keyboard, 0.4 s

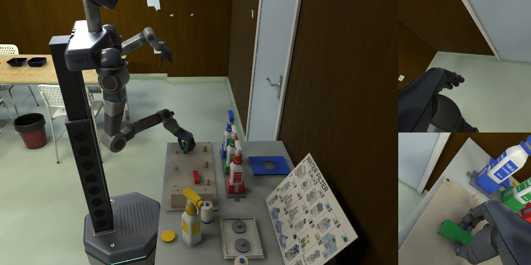R -70 966 1376, 0 100 0, 100 0 -6, 22, tips 15 28 124, 24 64 126, 6 65 126, -10 40 66, -21 39 59. L -218 673 1932, 0 100 0, -59 0 -81, 96, tips 15 12 123, 21 -106 124, 4 -106 125, -13 -107 122, -28 -104 102. Base. Camera 986, 0 53 85, 100 0 0

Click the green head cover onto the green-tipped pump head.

R> s1 x18 thumb 3 26 -11 index -2 -12 -5 middle -1 -12 -6 ring 0 0 -3 little -1 0 -1
